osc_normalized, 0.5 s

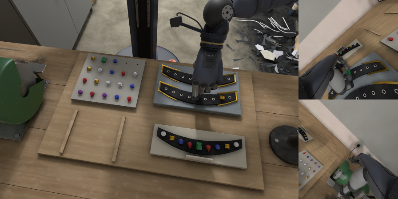R 451 -292 343, 0 0 -100, 100 0 0, 96, tips 15 -12 123, 21 106 124, 4 106 125, -13 107 122, -28 104 102. L 536 168 61, 5 -1 -100, -98 17 -6, 8, tips 17 -31 107, 18 -63 108, 7 -45 63, -10 -42 56, -22 -42 51. Camera 863 32 585, -50 0 -87, 0 100 0

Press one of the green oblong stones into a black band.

[0.000, 0.000, 0.000, 0.000, 0.000, 0.000, -1.00, 0.000, 0.000, 0.000, 0.000, 0.000, 0.000, 0.000, 0.000, 0.000, 0.000, 0.000, 0.000, 0.000, 0.000, 0.000, 0.052, 0.079, -0.050, 0.000, 0.000, 0.000, 1.00, 0.000, 0.000, 0.000, 0.000, 0.000, 0.000, 0.000, 0.000, 0.000, 0.000, 0.000, 0.000, 0.000, 0.000, 0.000]
